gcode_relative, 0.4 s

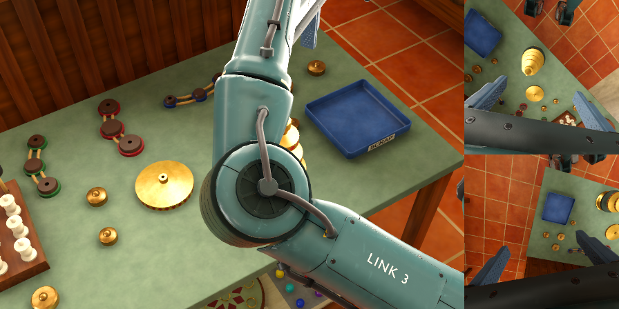R 347 -436 474, 2 4 -100, 7 100 4, 110. L 417 4 417, 0 0 -100, 0 100 0, 110. Base. Camera 195 504 891, 35 -54 -77, -87 -49 -5

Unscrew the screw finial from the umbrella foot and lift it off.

T1 G91 G1 X-4.5 Y-20.8 Z-42.2 A11.8 B0.1 C-19.9 S110.0
